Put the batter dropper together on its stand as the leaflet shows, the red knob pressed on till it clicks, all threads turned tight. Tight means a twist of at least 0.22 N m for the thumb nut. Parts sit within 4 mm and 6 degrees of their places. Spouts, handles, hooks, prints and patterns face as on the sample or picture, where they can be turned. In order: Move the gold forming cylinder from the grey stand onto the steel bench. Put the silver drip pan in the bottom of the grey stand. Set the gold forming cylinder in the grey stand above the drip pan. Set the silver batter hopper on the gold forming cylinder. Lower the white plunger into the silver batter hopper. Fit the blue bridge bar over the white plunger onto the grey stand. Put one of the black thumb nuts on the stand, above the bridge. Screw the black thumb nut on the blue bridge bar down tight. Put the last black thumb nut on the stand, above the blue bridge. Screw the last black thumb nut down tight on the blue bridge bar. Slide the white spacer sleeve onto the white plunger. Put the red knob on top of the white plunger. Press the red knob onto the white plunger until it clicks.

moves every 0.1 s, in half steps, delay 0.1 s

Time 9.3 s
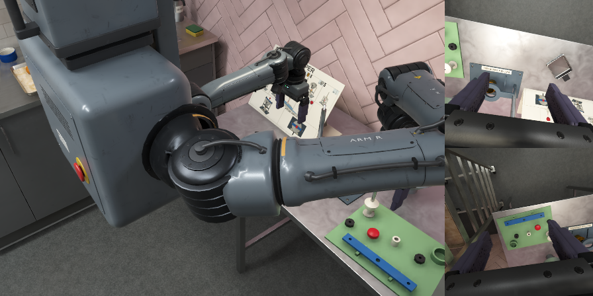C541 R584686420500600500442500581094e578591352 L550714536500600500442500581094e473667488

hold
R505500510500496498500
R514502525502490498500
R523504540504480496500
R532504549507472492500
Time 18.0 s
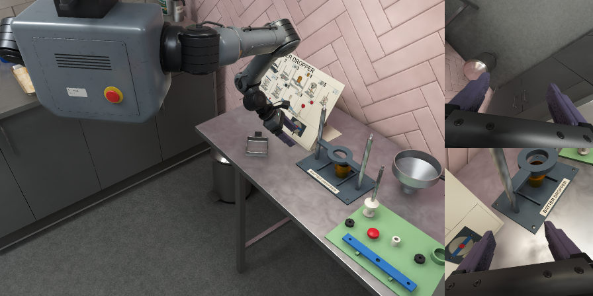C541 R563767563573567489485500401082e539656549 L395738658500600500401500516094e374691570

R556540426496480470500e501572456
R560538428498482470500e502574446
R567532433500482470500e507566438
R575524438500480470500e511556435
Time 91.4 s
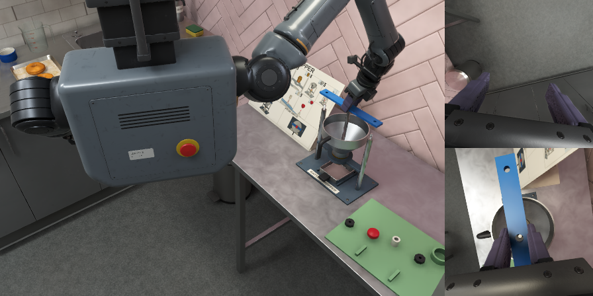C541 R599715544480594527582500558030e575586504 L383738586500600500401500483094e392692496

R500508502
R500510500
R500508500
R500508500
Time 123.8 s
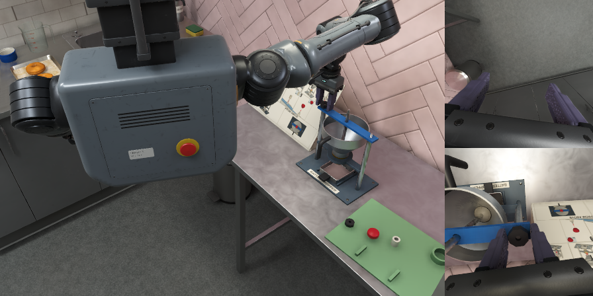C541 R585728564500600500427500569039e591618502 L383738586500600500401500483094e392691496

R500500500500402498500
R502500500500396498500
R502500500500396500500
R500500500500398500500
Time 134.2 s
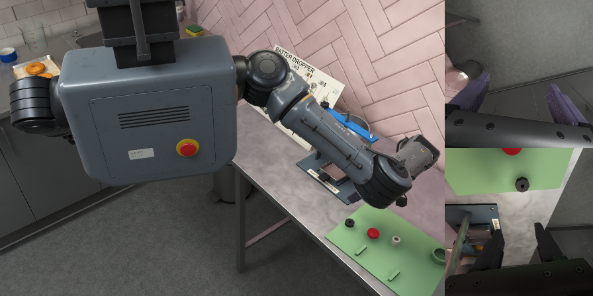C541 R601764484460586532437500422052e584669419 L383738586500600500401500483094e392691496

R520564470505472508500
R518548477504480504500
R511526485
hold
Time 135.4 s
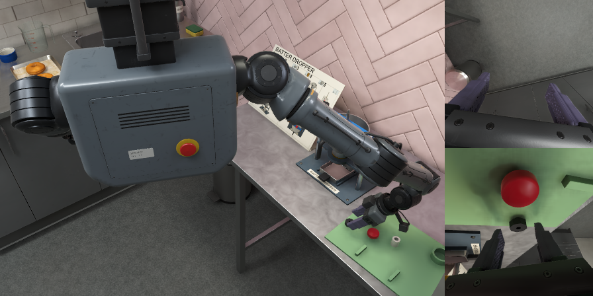C541 R598786480449582527453500412052e587678437 L383738586500600500401500483094e392691496

R494512502
R498502502
hold
R500500500500500500460
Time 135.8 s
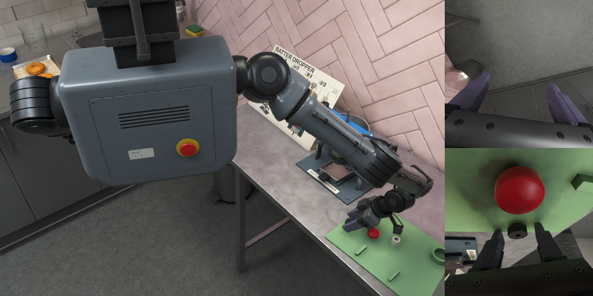C541 R597789481449582527453500412052e586679437 L383738586500600500401500483094e392691496

R500500500500500500460
R500500500500500500460
hold
R500500500500500500460
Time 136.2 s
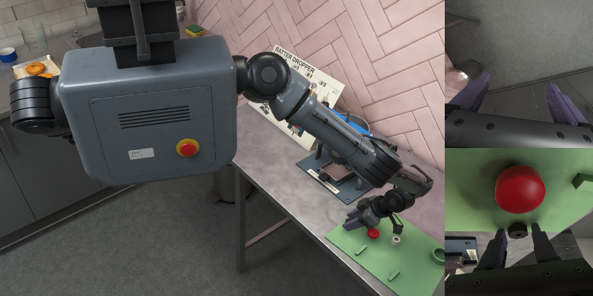C541 R597789481449582527453500412029e586679438 L383738586500600500401500483094e392691496

R500500500500500500471
hold
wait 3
R500484500
R500470500500496500500
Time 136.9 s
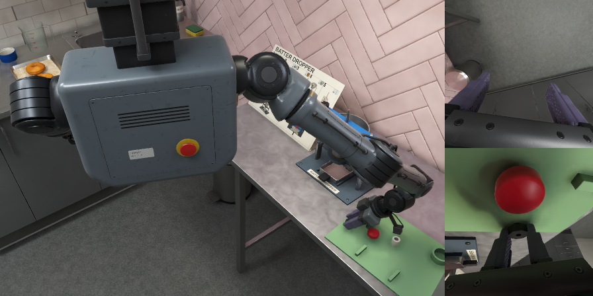C541 R596787481449582527453500412029e586678436 L383738586500600500401500483094e392691496

R500464496500484500500
R500460498500470500500
R504458500500462500500
R504458498500462500500
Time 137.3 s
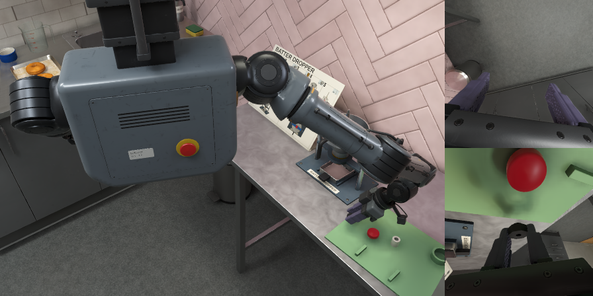C541 R597779480445582517471500404029e591671438 L383738586500600500401500483094e392691496

R506460500500462500500e533452537
R506462500500462500500e535448543
R510460503500462502500e525458544
R510460501498462502500e520462546
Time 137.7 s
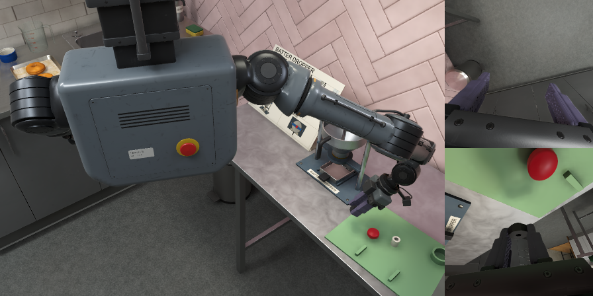C541 R599770480443582500499500400029e597662446 L383738586500600500401500483094e392691496

R512462505500464500500e522452546
R513462507500464500500e520450550
R514462505500462500500
R513462507500462500500
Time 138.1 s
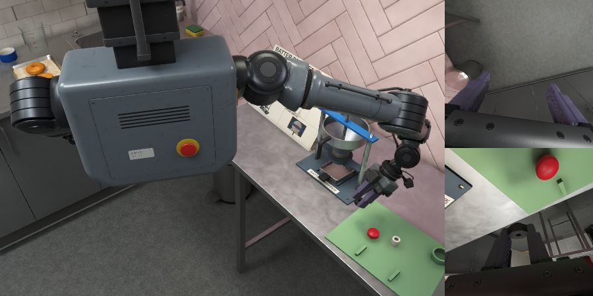C541 R601762482445582484527500404029e602652456 L383738586500600500401500483094e392691496

R513464507498462500500
R515464509500462500500
R515464511500462502500
R515464511500464502500
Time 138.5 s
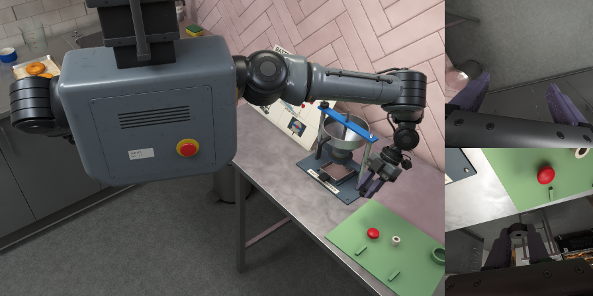C541 R605754483451582469554500416029e603644466 L383738586500600500401500483094e392691496

R517464515500464500500
R517466513500462500500
R517466515500462500500
R515466515500462500500
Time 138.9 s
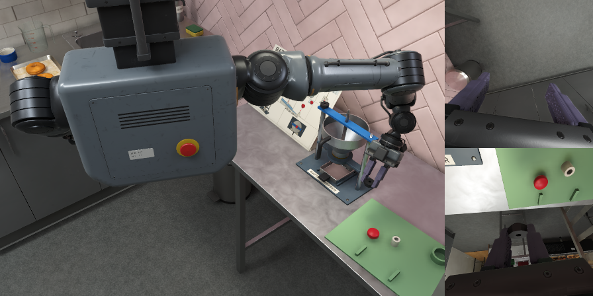C541 R608746487462582457575500434029e602638475 L383738586500600500401500483094e392691496

R515466517500462500500
R517466519498462500500
R516466521498462500500e493466536
R514468521500464500500e491458533
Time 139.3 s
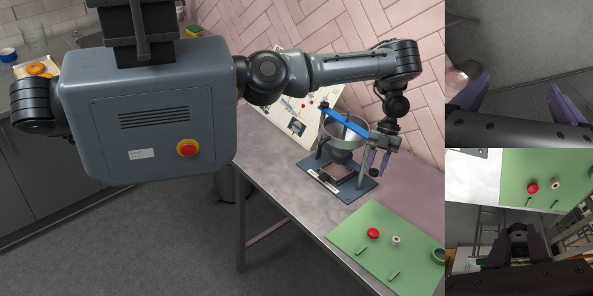C541 R612739491476581447591500459029e601633481 L383738586500600500401500483094e392691496

R514468521500464500500e487448541
R516468523500462500500e480444549
R514470527500462500500e476446550
R512472527500464500500e472448550
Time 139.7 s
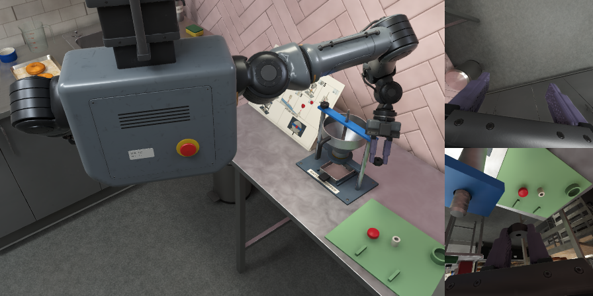C541 R615732496492582443599500486029e597621491 L383738586500600500401500483094e392691496

R510472527500464500500e473452542
R510472529500462500500e478460528
R509472533500462500500
R507474535500464500500
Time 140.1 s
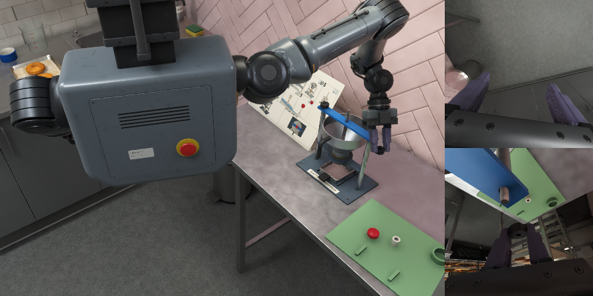C541 R618726503508581443599500515029e592612498 L383738586500600500401500483094e392691496

R505476537500464500500
R503478536500462500500
R501480538500462500500
R499484538500462500500
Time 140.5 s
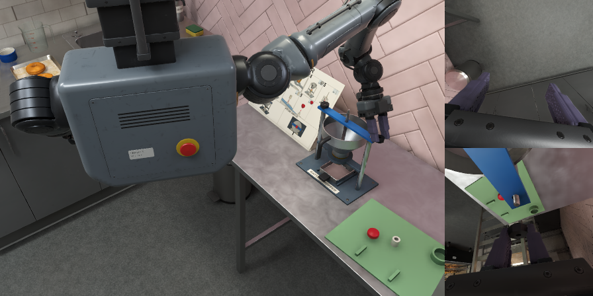C541 R618721511524581447591500542029e587606503 L383738586500600500401500483094e392691496

R495490540500462500500
R491496539500464500500e489492511
R491504531500470500500e496500506
R492510519500478500500
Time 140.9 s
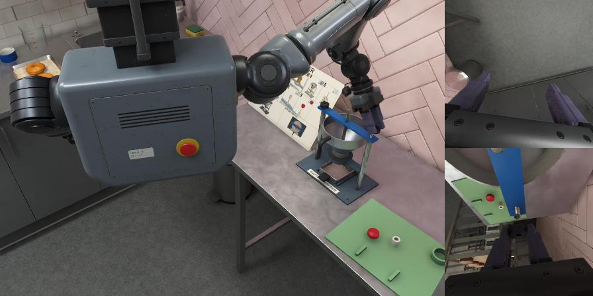C541 R617720519537581455576501565029e584604506 L383738586500600500401500483094e392691496

R495508508500488500500
hold
R500500500
hold
hold
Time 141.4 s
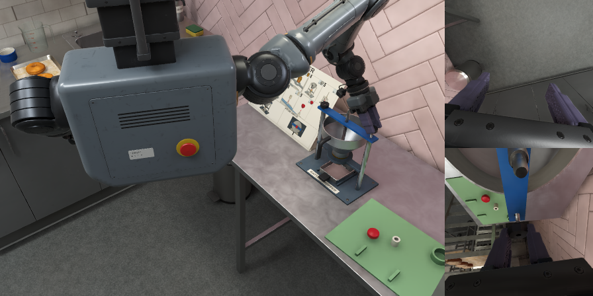C541 R616721520539581457573501569029e584604507 L383738586500600500401500483094e392691496

R502502502
R502506502
R502508500
R502508500
R500508500
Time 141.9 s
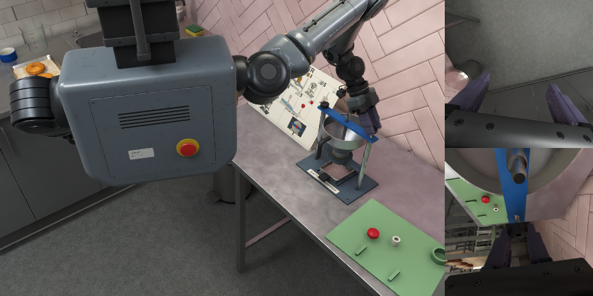C541 R617722520539581457573501568029e584605507 L383738586500600500401500483094e392691496

R500508500
R500508500
R500510500
R500510500
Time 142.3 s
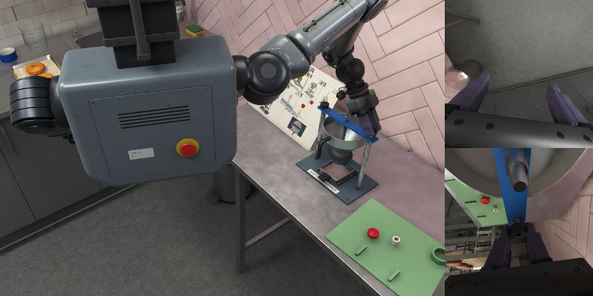C541 R617724520539581457573500568029e583607508 L383738586500600500401500483094e392691496

R500508500
hold
R500502500500500500500
hold
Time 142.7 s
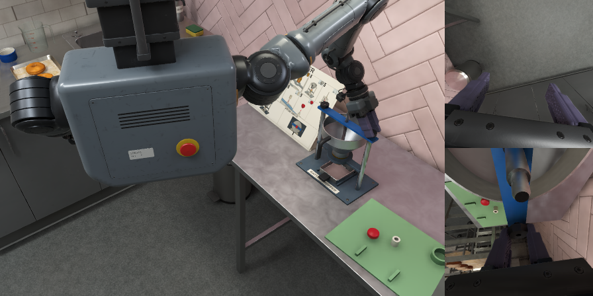C541 R617725520540581458573500568029e584607508 L383738586500600500401500483094e392691496

hold
R500502500500500500513
hold
hold
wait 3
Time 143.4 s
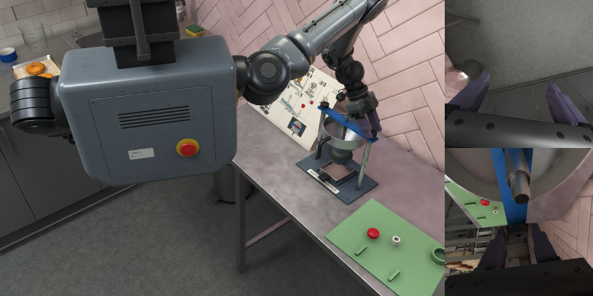C541 R617725520540581458573500568042e584607508 L383738586500600500401500483094e392691496

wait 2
R500500500506500504500
R500502502511500511500
R500504502517500515500
R500504502521500520500
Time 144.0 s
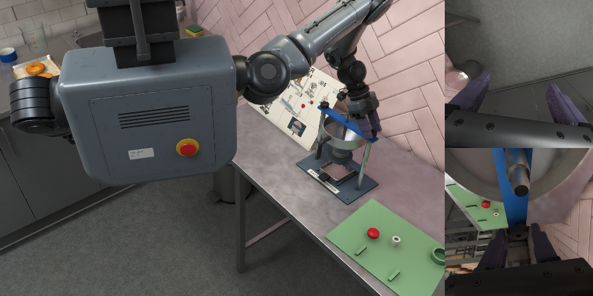C541 R617726520535586462573500568042e588606502 L383738586500600500401500483094e392691496

R498504502524500522500
R498504502524500522500
R496504502522500522500
R496504502522500522500
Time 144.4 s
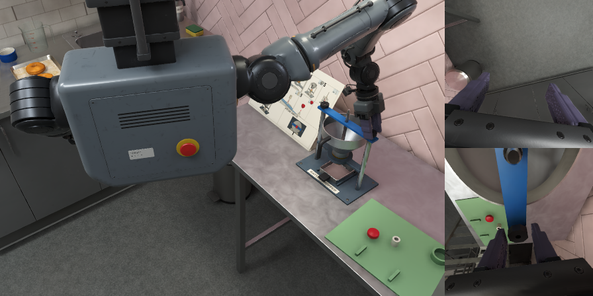C541 R616727521520596478573500568042e594602487 L383738586500600500401500483094e392691496

R498502502524500522500
R500500502522500522500
R500500502519500518500
R500500502515500511500
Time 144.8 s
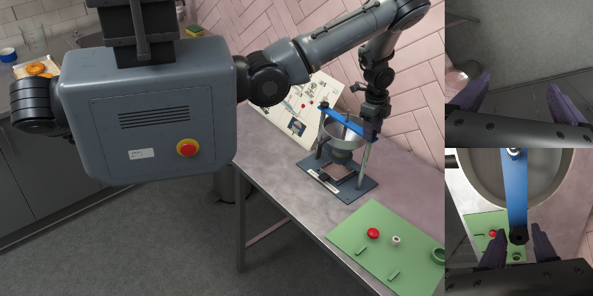C541 R616727521504600495573500569042e596599478 L383738586500600500401500483094e392691496

R498500500508500507500
hold
R500500502
R500500502500500500460
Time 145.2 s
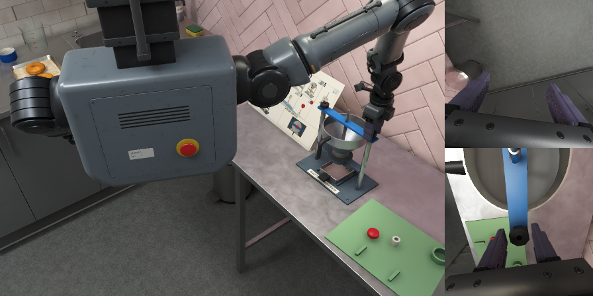C541 R615727521500600500573500569042e596598477 L383738586500600500401500483094e392691496

R500500500500500500460
R500500500500500500460
hold
hold
R500500500500500500471
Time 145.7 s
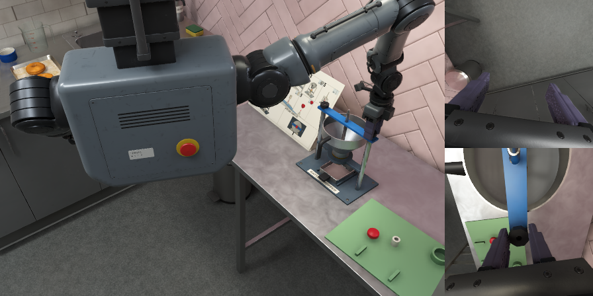C541 R615727522500600500573500569029e596598477 L383738586500600500401500483094e392691496

hold
hold
R500500500500546500500
R502500500500592500500
R500500500500606500500
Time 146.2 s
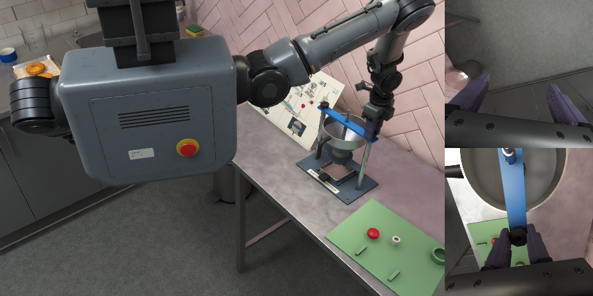C541 R615727522500600500587500549029e597600475 L383738586500600500401500483094e392691496

R500500500500606500500
R500500500500608500500
R500500500500608500500
R500502500500608500500
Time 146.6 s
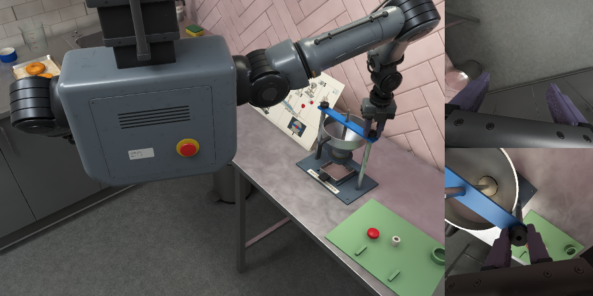C541 R615727522500600500596500471029e599604471 L383738586500600500401500483094e392691496

R500502500500608500500
R500502500500608500500
R500502500500606500500
R500502500500606500500
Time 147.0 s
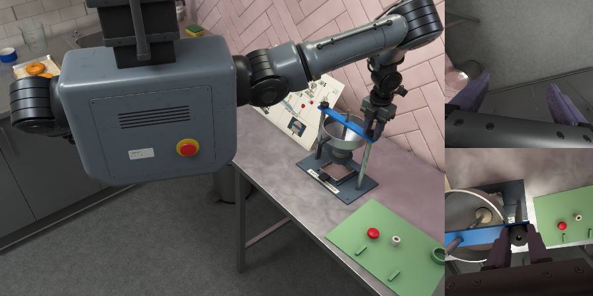C541 R615727522500600500544500410029e600607468 L383738586500600500401500483094e392691496

R500502500500608500500
R500502500500608500500
R500502500500608500500
R500502500502608500500
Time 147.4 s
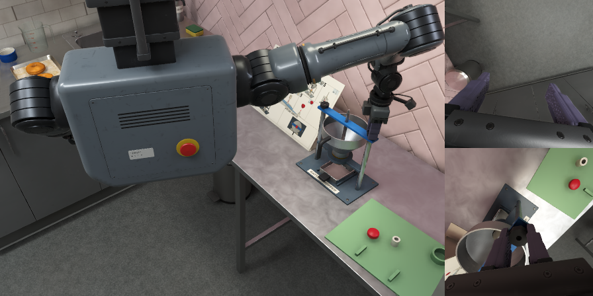C541 R615727521500600500465500406029e601609466 L383738586500600500401500483094e392691496

R500502500502608500500
R500502500500606500500
R500502500500608500500
R500502500502608500500
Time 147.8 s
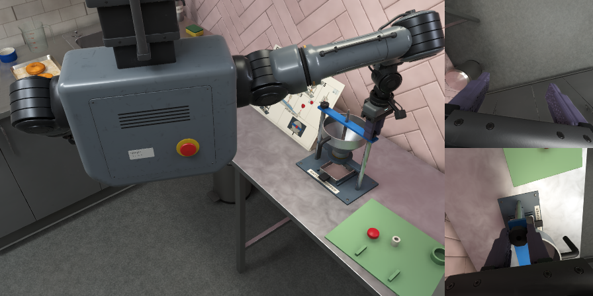C541 R615727521500600499408500461029e602612464 L383738586500600500401500483094e392691496

R500502500500608500500
R502502500500608500500
R502502500502608500500
R502502500500606500500
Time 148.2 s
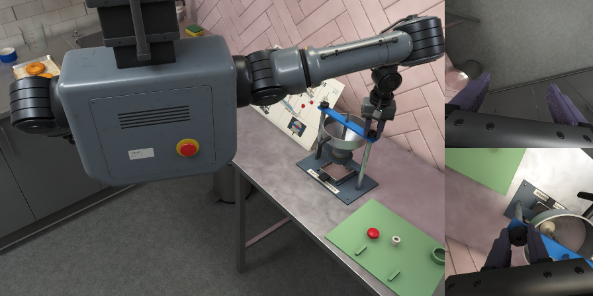C541 R615727521500600500409500540029e603614463 L383738586500600500401500483094e392691496

R502502500500600500500
R502502500500564500500
hold
hold
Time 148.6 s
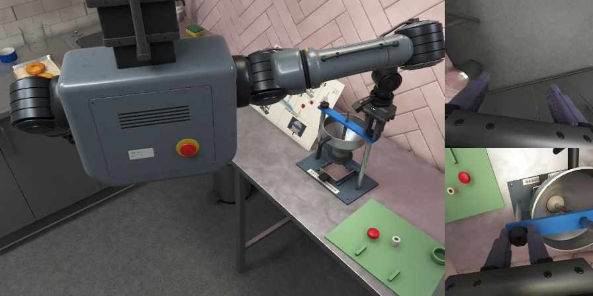C541 R615727521500600500446500584029e603615462 L383738586500600500401500483094e392691496

hold
R500500500500500500500
hold
hold
hold
R500500500500500500510
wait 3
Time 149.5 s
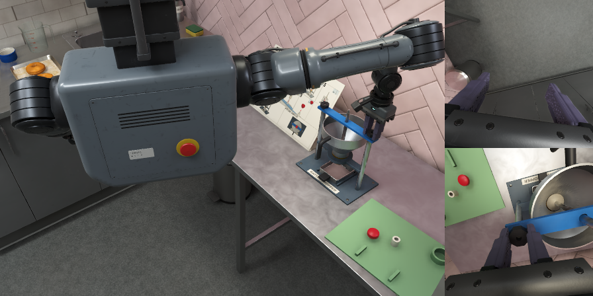C541 R615727521500600500447500585033e603615462 L383738586500600500401500483094e392691496

hold
hold
R500500500500482500500
R502500500500442500500
